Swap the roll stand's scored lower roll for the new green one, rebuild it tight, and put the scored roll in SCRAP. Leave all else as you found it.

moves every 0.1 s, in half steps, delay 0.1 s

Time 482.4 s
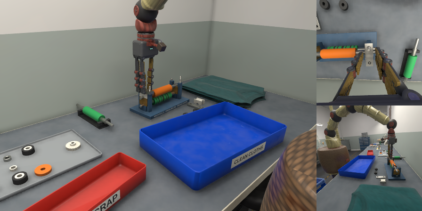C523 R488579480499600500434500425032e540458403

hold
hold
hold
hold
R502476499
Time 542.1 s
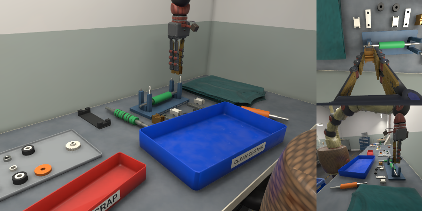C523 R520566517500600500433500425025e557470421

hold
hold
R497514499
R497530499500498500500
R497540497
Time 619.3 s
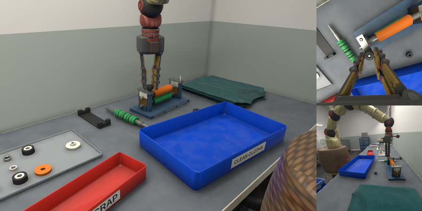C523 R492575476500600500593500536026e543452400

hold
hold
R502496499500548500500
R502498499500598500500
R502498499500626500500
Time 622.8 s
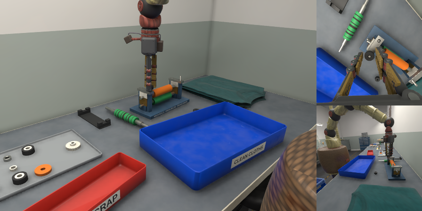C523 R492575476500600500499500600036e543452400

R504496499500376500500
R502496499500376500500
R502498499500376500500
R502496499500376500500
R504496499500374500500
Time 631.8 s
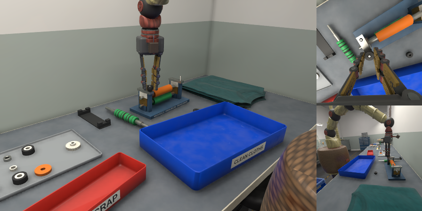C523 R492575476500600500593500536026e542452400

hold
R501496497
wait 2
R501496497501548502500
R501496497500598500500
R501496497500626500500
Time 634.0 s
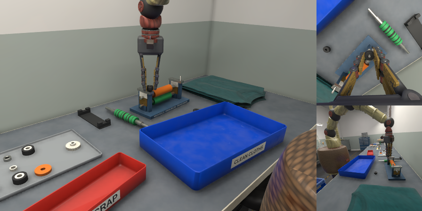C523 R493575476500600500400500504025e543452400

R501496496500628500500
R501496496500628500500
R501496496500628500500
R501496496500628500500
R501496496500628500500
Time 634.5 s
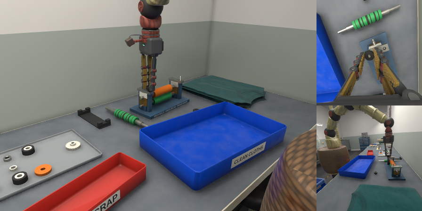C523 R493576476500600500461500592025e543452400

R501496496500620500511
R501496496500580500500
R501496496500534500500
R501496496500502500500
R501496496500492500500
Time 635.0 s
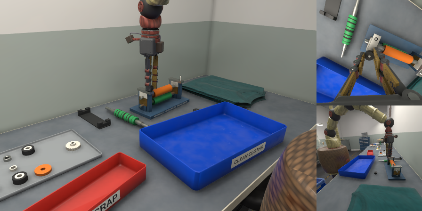C523 R492576476500600500529500596027e543452400

R501496497500488500500
R502496499500480500500
R503498501500442500500
R502496499501404502500
R502496499500382500500
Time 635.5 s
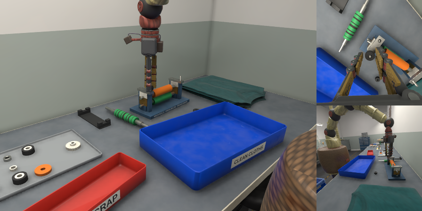C523 R492576476500600500499500600036e542452400

R502496499500376500500
R502498499500374500500
R504496499500376500500
R504496499500376500500
R504496499500376500500
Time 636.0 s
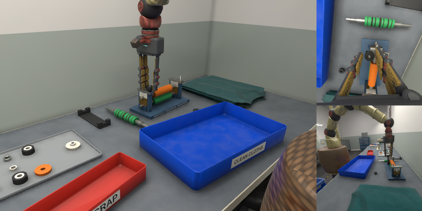C523 R492575476500600500411500546036e543452400

R502498499500376500500
R502496499500376500500
R502496499500374500500
R502496499500374500500
R502496499500376500500
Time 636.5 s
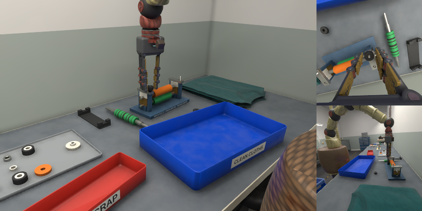C523 R492575476500600500418500442036e543452400

R501496497500376500500
R501496497500376500500
R501496497501376502500
R502496499501376502500
R502496499500376500500
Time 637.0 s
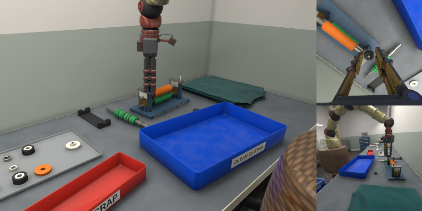C523 R492575476500600500513500401036e543452400

R502498499502376499500
R499498498500376500500
R501496497500374500500
R501496497500374500500
R501496497501376502500
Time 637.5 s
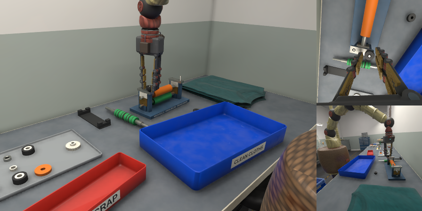C523 R492575476500600500594500466036e542452400

R501496497501384502480
R502496499500418500500
R504496499500458500500
R502496499500486500500
hold
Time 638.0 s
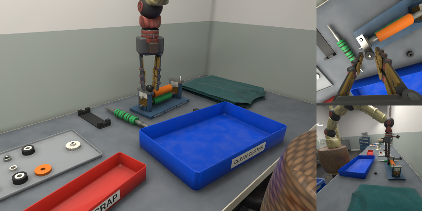C523 R492575476500600500593500536031e542452400

hold
hold
hold
hold
R501496497500550500500
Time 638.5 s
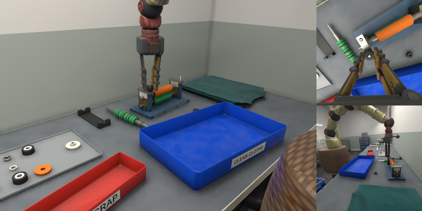C523 R492575476500600500593500536025e543452400

R501496497500600500500
R501496497500626500500
R501496497500626500500
R501496497500626500500
R501496497500628500500
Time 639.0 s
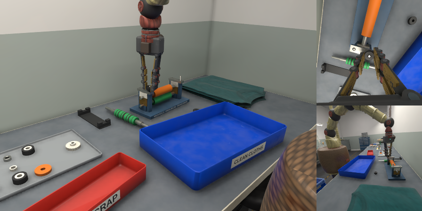C523 R492575476500600500587500451025e543452400

R501496497500628500500
R503496497500628500500
R503496497500626500500
R503496497500626500500
R503496497500628500500
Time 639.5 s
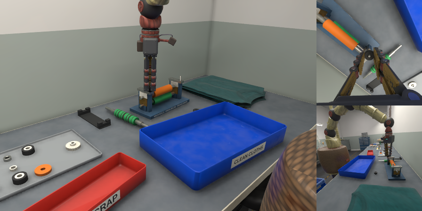C523 R492575476500600500495500400025e543452400

R503496497498628501500
R502496495498628501500
R502496495500628500500
R502496495498628501500
R502496495498626501500
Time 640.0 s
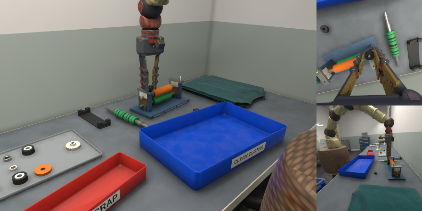C523 R492576476500600500408500461025e543452400

R502496495498626501500
R502496495498628501500
R500496494500628500500
R500496494501628502500
R500496494501628502500
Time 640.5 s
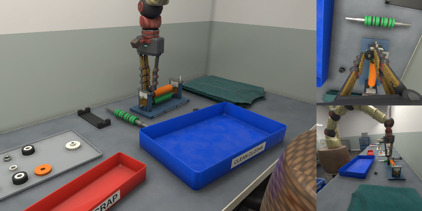C523 R493576476501600500424500564025e543452400

R501496496499630503500
R501496496498630501500
R501496496498630501500
R501496496500630500500
R501496496500622500500
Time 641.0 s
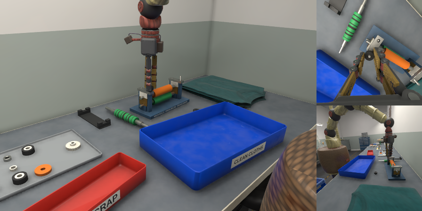C523 R492576476500600500524500597026e543452400

R502496495500582500500
hold
hold
R501496496498504501500
hold
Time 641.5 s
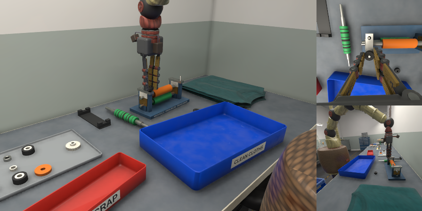C523 R492576476500600501564500577025e543451400

hold
R501496496498502501517
R501494496
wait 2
R504494499500500500500
hold
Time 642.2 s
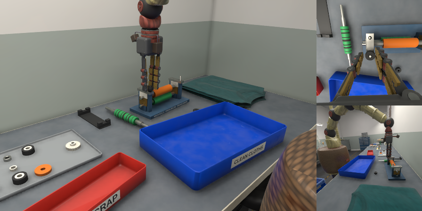C523 R492575476500600500565500576039e543451400

hold
hold
hold
hold
R503474497
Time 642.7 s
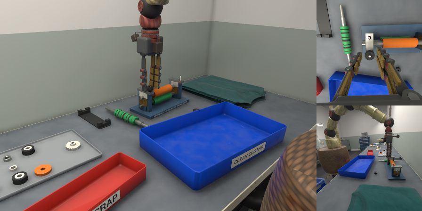C523 R492575476500600500565500576042e543452400

R504452499500498500500
R513442500500482500500
R525456499500464500500
R535472502500440500500
R544486503500420500500
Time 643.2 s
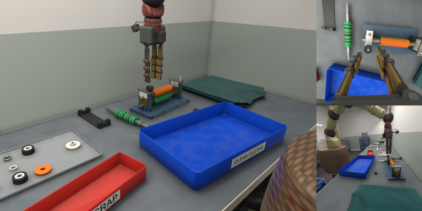C523 R495566476500600500552500586042e545446398

R549494506500410500500
R551496505500408500500
R551496505500408500500
R551496505500408500500
R550498503499408498500
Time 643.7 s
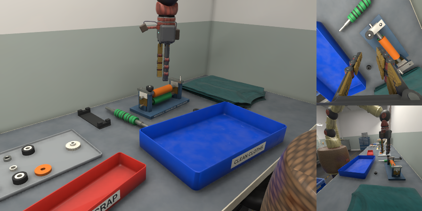C523 R508565478499600500468500595042e553442398

R550498503501406497500
R550496503502406499500
R550496503500408500500
R550496503500408500500
R549496506500408500500
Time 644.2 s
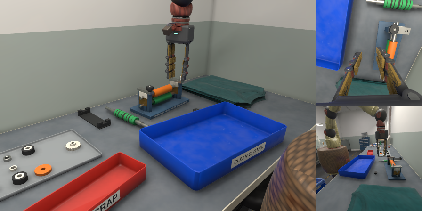C523 R519565479499600500413500549042e558440398

R550498503500408500500
R550498503501408497500
R550498503501406497500
R546498503502406499500
R541506502500408500500
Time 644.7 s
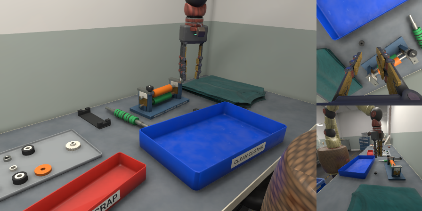C523 R532565481500600500405500470042e563438398

R534514500500414500500
R530530502499438498500
R526548501500468500500
R515576499
R506592498502498499500
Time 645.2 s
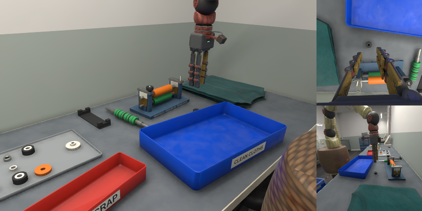C523 R540573482499600499433499426042e567441401

R501584496
R499558498
R499526496
R501506496
hold
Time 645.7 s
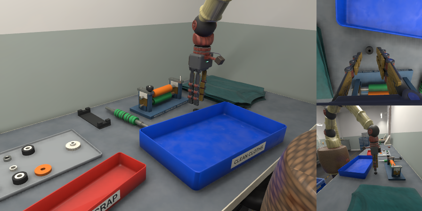C523 R540590482500600500433500426042e565450407

hold
hold
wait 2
R499496496
hold
hold
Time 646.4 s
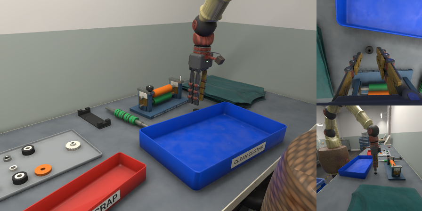C523 R540590482500600500433500426042e565450407

R499496498
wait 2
R499510498
R499524498
R501538496
R501542496
